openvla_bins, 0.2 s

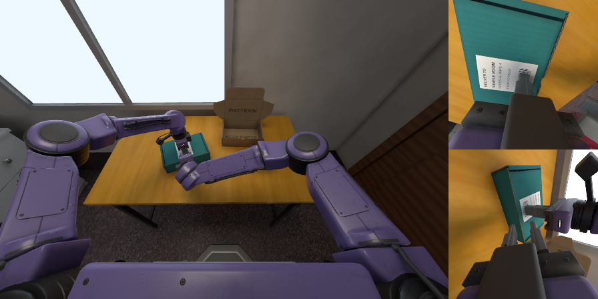R -164 49 669, -28 -17 95, -24 -94 -24, 30. L -202 10 770, 0 61 79, 36 74 -57, 0. Base. Head 0 52. Camera 1457, 0 -62 -79

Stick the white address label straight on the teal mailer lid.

130 118 116 126 129 129 128 126 119 115 128 126 127 76 128 128 128 128 128
